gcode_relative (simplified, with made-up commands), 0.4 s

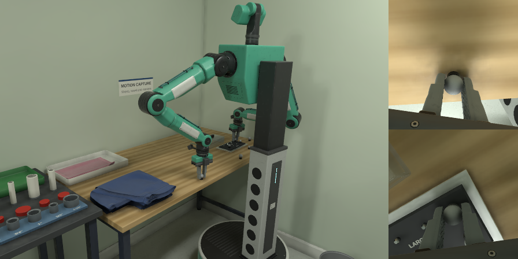R 371 -280 39, 14 -3 -99, -17 -99 0, 23. L 66 320 21, 0 1 -100, -8 -100 0, 23. Base. Camera -1026 1310 702, 73 -62 -27, -64 -77 3

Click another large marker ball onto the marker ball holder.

T1 G91 G1 X0.1 Y0.0 Z1.5 A0.0 B0.0 C0.0 S35.7
T2 G91 G1 X0.4 Y-0.1 Z0.0 A0.0 B0.0 C0.0 S13.2
